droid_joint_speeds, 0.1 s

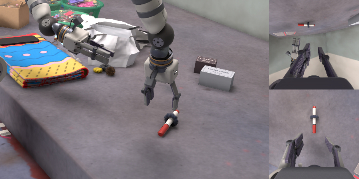R joints 165 34 -5 85 19 -19 -78, 569 -399 133, 29 15 -95, 46 -89 0, 70. L joints 123 17 55 92 121 -34 -47, 560 -112 177, 50 -84 -22, 86 48 14, 24. Torso joints 14. Camera -227 -1253 682, 57 71 -41, 80 -59 10

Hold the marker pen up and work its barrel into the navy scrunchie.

done
